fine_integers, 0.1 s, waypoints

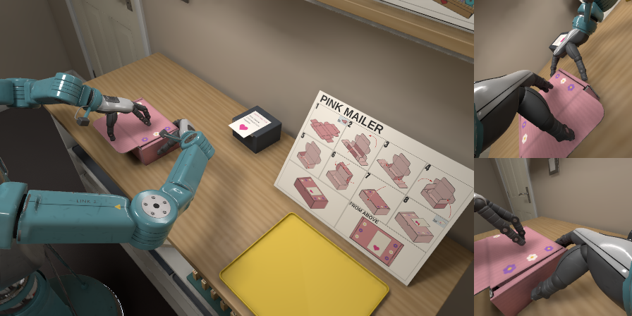R 578 -40 869, -31 68 -66, 87 48 10, 96, tips 15 -12 123, 21 106 124, 4 107 125. L 494 29 912, 11 -2 -99, -97 20 -11, 96, tips 15 10 123, 21 -104 125, 4 -106 125. Base. Camera 157 -797 1630, 48 51 -71, 73 -69 0
57844,-4039,86945,-11629,-20826,-6442,9600,1531,-1187,12261,2117,10635,12391,382,10657,12532,49376,2857,91238,-19323,23793,-1309,9600,1549,991,12257,2115,-10404,12480,389,-10620,12532,0,0,0

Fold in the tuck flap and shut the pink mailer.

57800,-4068,86906,-11622,-20818,-6424,9600,1534,-1196,12259,2122,10529,12458,383,10625,12517,49314,1544,88985,-18465,22714,-3590,9600,1711,761,12352,2121,-10576,12416,373,-10651,12519,-29,76,-1
